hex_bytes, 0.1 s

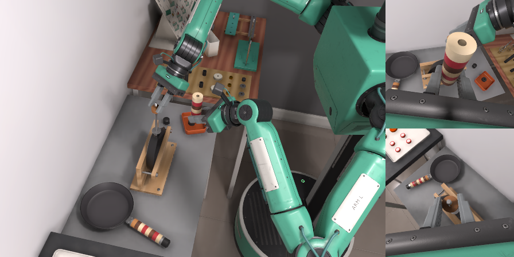R -68 814 819, -46 76 -45, -70 0 71, 28. L 57 760 734, -68 57 46, 56 -1 83, 27. Base. Camera 1145, 5 74 67, 100 -6 0

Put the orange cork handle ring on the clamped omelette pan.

77F803898800800800FFF800800800800800800D71800800800
